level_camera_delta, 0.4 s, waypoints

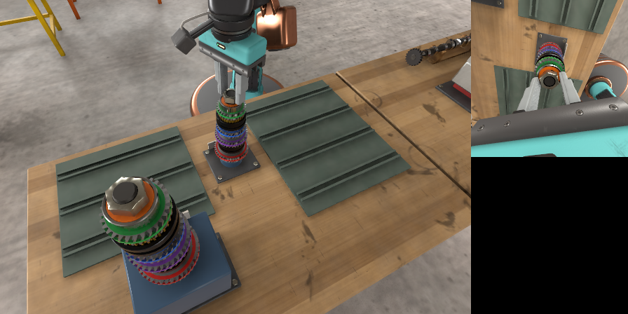R -3 330 388, 0 100 -1, -75 1 66, 35. Camera 559, 1 82 58, 100 -1 0

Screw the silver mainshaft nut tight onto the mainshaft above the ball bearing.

R500500500500500500487
